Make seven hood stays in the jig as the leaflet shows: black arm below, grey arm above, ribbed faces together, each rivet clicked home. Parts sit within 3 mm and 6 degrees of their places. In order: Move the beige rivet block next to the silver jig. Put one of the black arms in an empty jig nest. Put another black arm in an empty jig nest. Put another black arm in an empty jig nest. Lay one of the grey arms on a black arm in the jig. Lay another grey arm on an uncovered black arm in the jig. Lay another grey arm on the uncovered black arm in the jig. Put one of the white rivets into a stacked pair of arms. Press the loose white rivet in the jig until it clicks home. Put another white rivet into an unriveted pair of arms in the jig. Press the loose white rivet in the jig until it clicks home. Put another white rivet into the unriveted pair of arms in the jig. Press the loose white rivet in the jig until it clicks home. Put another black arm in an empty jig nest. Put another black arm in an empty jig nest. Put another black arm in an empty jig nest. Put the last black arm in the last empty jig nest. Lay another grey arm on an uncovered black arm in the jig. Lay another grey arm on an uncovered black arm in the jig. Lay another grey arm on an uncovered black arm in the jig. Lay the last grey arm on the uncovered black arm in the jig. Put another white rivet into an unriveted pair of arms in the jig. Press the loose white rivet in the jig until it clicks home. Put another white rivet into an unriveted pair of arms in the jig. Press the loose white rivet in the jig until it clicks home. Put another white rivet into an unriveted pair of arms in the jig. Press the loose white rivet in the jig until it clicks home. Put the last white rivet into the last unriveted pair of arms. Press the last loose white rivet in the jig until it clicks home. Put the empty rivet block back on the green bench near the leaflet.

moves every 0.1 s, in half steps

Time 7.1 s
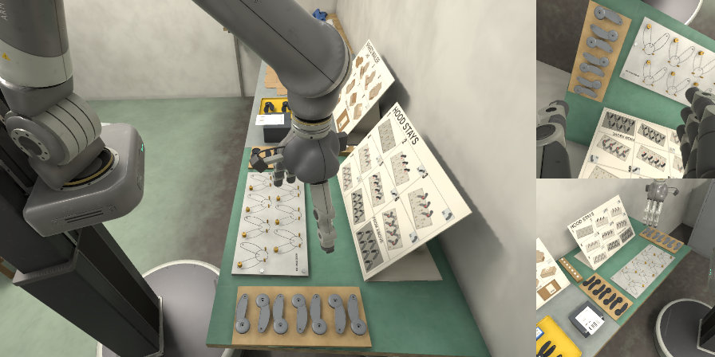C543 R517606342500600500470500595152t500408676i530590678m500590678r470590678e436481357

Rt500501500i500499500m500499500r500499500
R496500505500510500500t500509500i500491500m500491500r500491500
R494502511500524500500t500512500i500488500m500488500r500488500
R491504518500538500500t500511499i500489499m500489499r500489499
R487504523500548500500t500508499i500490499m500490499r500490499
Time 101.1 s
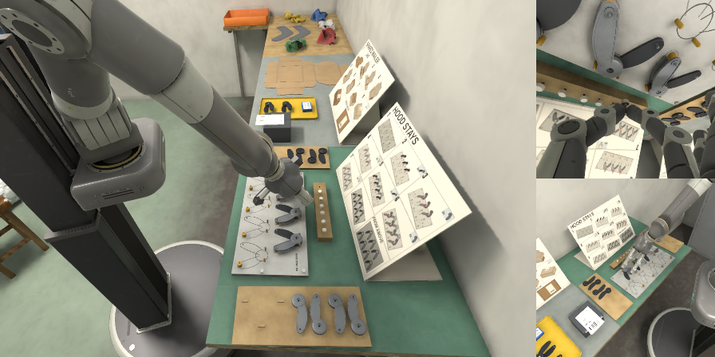C543 R520652396545583533451491587000t500487676i530610668m500511678r470610668e442514342

R487466538493522515500
R489476540494524518500
R488484534495522516500
R488488528496522515500
R490488528496520515500
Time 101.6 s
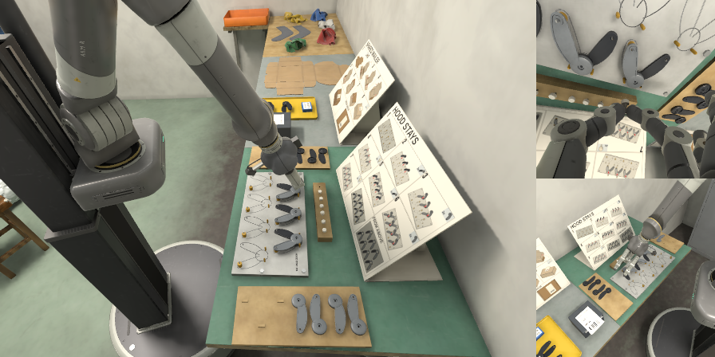C543 R516646405538590520473490596000t500487676i530610668m500511678r470610668e443500370

R492486532495520516500
R491488534495524519500
R490488535498528522500e497490569
R489490537498528522500e500496548
R489490537498530522500e505500539
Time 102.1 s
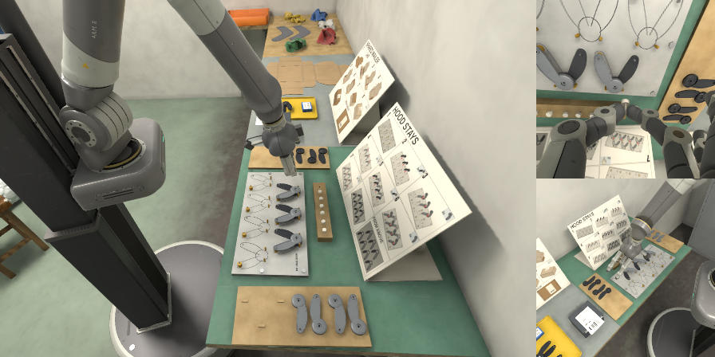C543 R513644415524597511499489599000t500487676i530610668m500511678r470610668e442496390

R486492550502540530500
R480492563507552539500
R477494568515558542500
R475498567520560542500
R473502566525560540500
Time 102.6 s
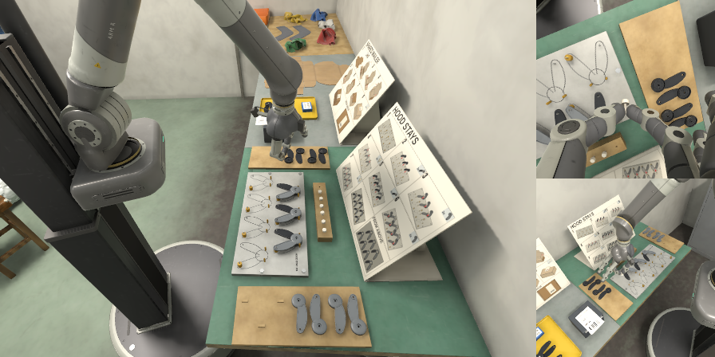C543 R506642432495598517553488584000t500487676i530610668m500511678r470610668e448499396

R473506563530560536500
R469512562534560532500
R466514559539558525500
R466518555538552520500
R470522548534546515500
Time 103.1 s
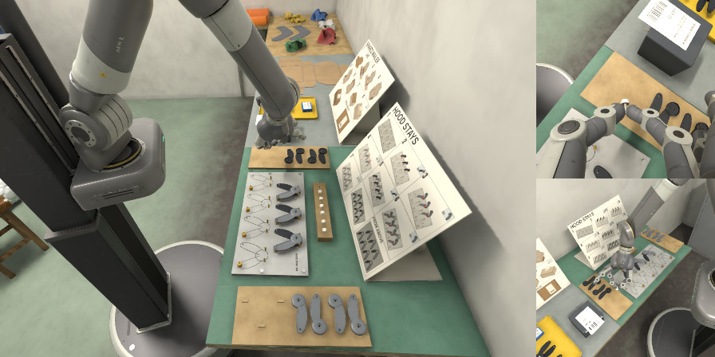C543 R497645450489585551590487541000t500487676i530610668m500511678r470610668e455505388

R475524539529538508500
R479526529525530504500
R485526519516518502500
R491526511507508501500
R495518506504504498500
